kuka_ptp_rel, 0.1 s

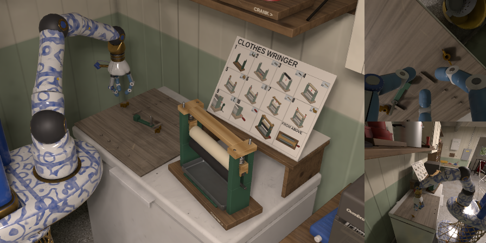R joints -54 44 -37 86 29 61 -1, 512 261 119, -1 -1 -100, 98 19 -1, 32, tips 0 -24 147, 21 12 146, -21 12 147. Torso joints 574. Base. Camera -438 -1190 1121, 55 62 -56, 74 -67 -1

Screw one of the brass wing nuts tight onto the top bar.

PTP_REL {A1 0.33, A2 3.40, A3 -0.15, A4 -3.04, A5 1.71, A6 0.07, A7 -0.15}
GRIP(31.8)
